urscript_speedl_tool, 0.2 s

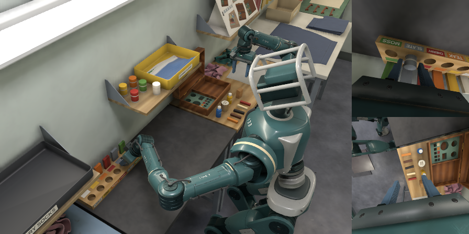R 324 876 1383, 0 100 1, -85 0 53, 58. L -225 1102 1001, -49 82 29, -52 -1 -85, 41. Base. Camera 1958, 0 65 76, 100 0 0

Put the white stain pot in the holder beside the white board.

speedl(in_tool([0.000, 0.000, 0.000, 0.00, 0.00, 0.00]), a=5) # right
rq_move(120) # right
speedl(in_tool([0.006, -0.001, -0.145, 0.05, 0.00, 0.07]), a=5) # left
rq_move(160) # left
set_base([0.000, 0.000, 0.00])
